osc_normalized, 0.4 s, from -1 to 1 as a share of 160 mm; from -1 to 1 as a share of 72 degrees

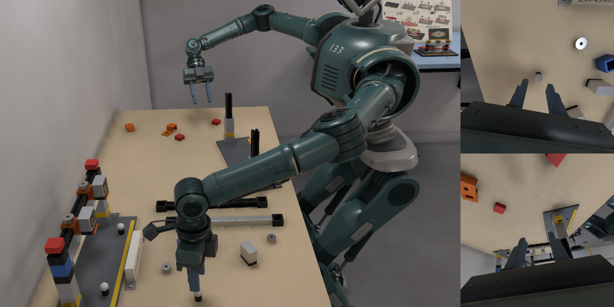R 497 -268 139, -13 64 -76, -98 -21 0, 44. L 515 528 72, 0 0 -100, -22 -97 0, 37. Base. Camera 477 1141 734, -5 -86 -51, -100 6 -1

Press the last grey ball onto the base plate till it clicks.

[0.000, 0.000, 0.000, 0.000, 0.000, 0.000, 0.20, 0.008, -0.021, -0.181, 0.000, 0.000, 0.000, 0.33, 0.000, 0.000, 0.000]
